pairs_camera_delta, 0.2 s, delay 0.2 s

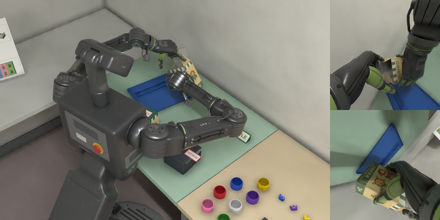R 86 -136 1920, 52 -29 80, -76 25 59, 96, tips 16 -11 123, 22 105 124, 4 101 126, -12 100 122, -28 105 102. L 35 -211 1864, 25 54 80, -95 29 10, 67, tips 15 10 123, 15 -101 125, 6 -43 74, -10 -40 66, -21 -39 59. Base. Camera 1396, -2 -72 -69

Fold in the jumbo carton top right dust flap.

R: position x=-1 y=-1 z=+0 rotation rx=+0.0 ry=+0.1 rz=-0.1 grip=-12 thumb thumb_x=-1 thumb_y=+10 thumb_z=+2 index index_x=-1 index_y=-7 index_z=+3 middle middle_x=+0 middle_y=-6 middle_z=+0 ring ring_x=+0 ring_y=-3 ring_z=+1 little little_x=+0 little_y=+0 little_z=+0 | L: position x=-3 y=+28 z=+31 rotation rx=+0.0 ry=+0.1 rz=-0.1 grip=+2 thumb thumb_x=+0 thumb_y=+0 thumb_z=+0 index index_x=+0 index_y=-4 index_z=-1 middle middle_x=+0 middle_y=+0 middle_z=-1 ring ring_x=+0 ring_y=+0 ring_z=-1 little little_x=-1 little_y=+0 little_z=-1 | base forward=+0 left=+0 turn_left=+0.0
